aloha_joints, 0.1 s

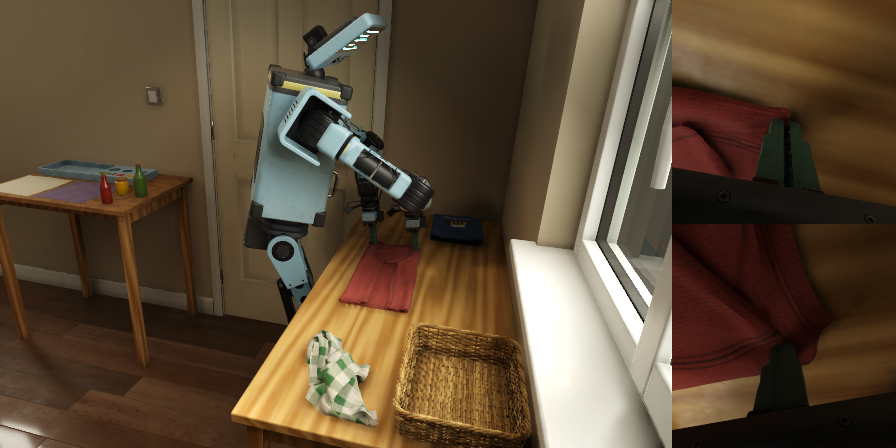R joints 68 21 -94 94 48 -82 102, 402 -82 787, 14 -11 -98, 39 92 -5, 0. L joints 70 14 -111 111 42 -73 85, 260 -12 786, 14 -12 -98, 41 91 -5, 3. Torso joints 506. Base. Camera -158 -1637 1508, 15 92 -37, 99 -15 3
[1.228, 0.238, -1.930, 1.933, 0.732, -1.280, 1.488, 0.03, 1.183, 0.365, -1.643, 1.636, 0.845, -1.433, 1.781, 0.00, 0.506, 0.000, 0.000, 0.000]

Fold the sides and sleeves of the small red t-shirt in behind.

[1.226, 0.236, -1.932, 1.927, 0.730, -1.277, 1.487, 0.00, 1.185, 0.364, -1.640, 1.634, 0.852, -1.443, 1.784, 0.14, 0.506, 0.000, 0.000, 0.000]
